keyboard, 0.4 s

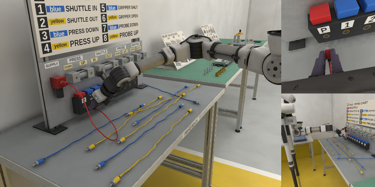R -221 405 989, -60 71 37, 52 0 85, 14. Base. Camera 488, -1 33 94, 100 3 0

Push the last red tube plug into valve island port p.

> a6 r1 w4 x14
